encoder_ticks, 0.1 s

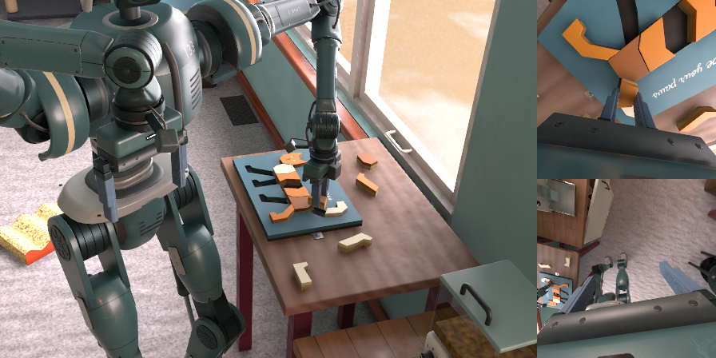R joints -20 137 39 106 -45 86 -141, 386 -250 494, 0 0 -100, 0 -100 0, 110. L joints 37 94 -94 125 -128 44 -122, 195 403 59, 0 0 -100, -19 98 0, 25. Torso joints 454. Base. Camera 1052 -715 1070, -56 61 -56, 72 69 3
1823,3611,2492,3256,1534,3032,448,110,2470,3121,979,3469,590,2545,662,25,454,0,0,2048

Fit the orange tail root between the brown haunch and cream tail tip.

1822,3611,2492,3256,1534,3032,448,110,2471,3118,981,3468,591,2549,657,21,454,0,0,2048
